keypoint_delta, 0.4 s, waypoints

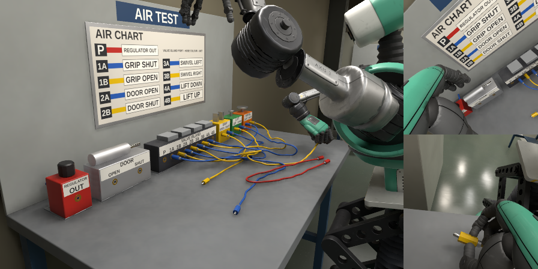R 493 357 1157, 31 92 25, 61 1 -79, 2, tips 18 34 106, 18 57 107, 7 45 63, -10 43 56, -22 42 51. L 21 -83 805, 0 100 0, 83 0 -56, 96, tips 15 12 123, 21 -106 124, 4 -106 125, -13 -107 122, -28 -104 102. Base. Camera 404, 0 27 96, 100 0 0

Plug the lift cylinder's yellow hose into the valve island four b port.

R455462533458502516461504533t501511494i502488494m500500500r500499500l500500500 L500500500 B500500500
